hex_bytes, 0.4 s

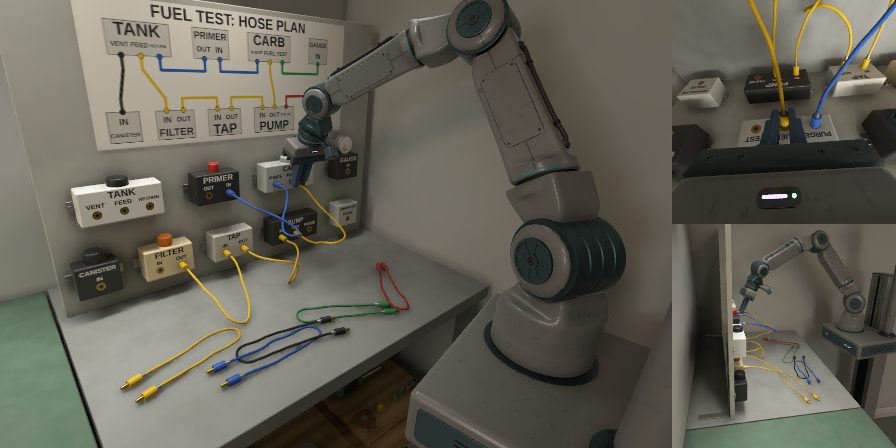R -84 277 976, -26 92 30, -76 0 -65, 12. Camera 509, 2 37 93, 100 -4 0

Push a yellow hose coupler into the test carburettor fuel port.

79780282B800800800FF3
